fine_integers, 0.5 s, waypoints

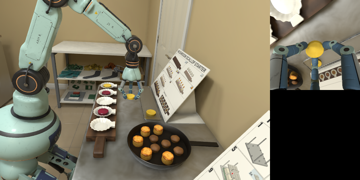R 406 44 76, 1 0 -100, 86 50 1, 42, tips 0 -29 146, 26 14 146, -25 14 146. Base. Camera 385 -740 466, 5 91 -42, 100 -2 7
40593,4406,7573,15613,27185,81,4198,0,-2882,14580,2571,1403,14618,-2503,1436,14582,0,0,0

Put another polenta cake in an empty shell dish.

30773,2878,7942,18333,25481,-40,2730,0,-2496,14458,1965,1197,14417,-2000,1133,14480,-22,19,0
